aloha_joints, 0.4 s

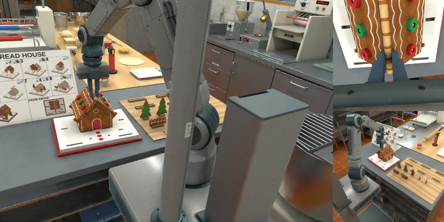R joints -37 21 -20 108 9 52 16, 495 163 177, 0 0 -100, -6 -100 0, 11. Torso joints 573. Base. Camera -429 406 603, 75 -47 -46, -50 -87 8
[-0.643, 0.367, -0.349, 1.888, 0.156, 0.910, 0.283, 0.10, 0.573, 0.000, 0.000, 0.000]

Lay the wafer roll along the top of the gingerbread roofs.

[-0.642, 0.367, -0.349, 1.889, 0.156, 0.909, 0.283, 0.14, 0.573, 0.000, 0.000, 0.000]
